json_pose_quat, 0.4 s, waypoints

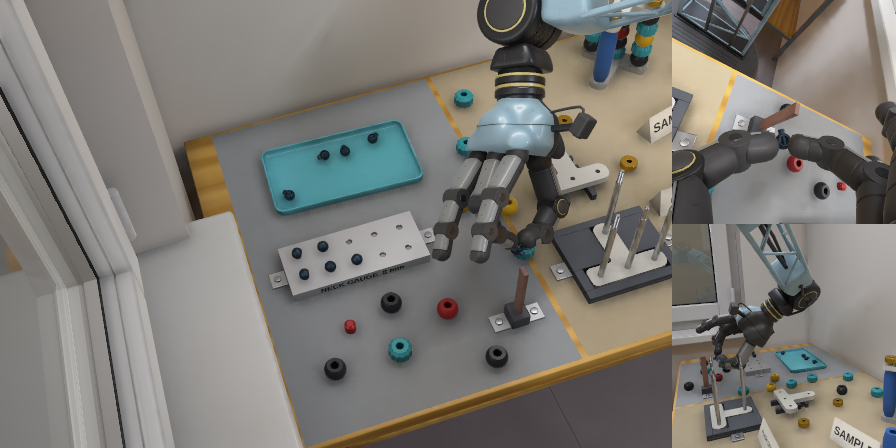R 524 191 882, -77 22 -60, -19 82 54, 7, tips 0 -17 158, 30 94 176, 0 14 161, -30 94 176. Base. Camera -47 462 1715, 62 -6 -78, -19 -98 -8
{"arm": {"position": [0.524, 0.191, 0.882], "rotation": [0.387, 0.208, -0.871, -0.219], "gripper": 0.007, "thumb": [0.000, -0.017, 0.158], "index": [0.030, 0.094, 0.176], "middle": [0.000, 0.014, 0.161], "ring": [-0.030, 0.094, 0.176]}, "base": [0.000, 0.000, 0.000]}

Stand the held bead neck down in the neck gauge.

{"arm": {"position": [0.580, 0.256, 0.851], "rotation": [0.236, 0.270, -0.928, -0.103], "gripper": 0.000, "thumb": [0.000, -0.006, 0.152], "middle": [0.000, -0.002, 0.151]}}
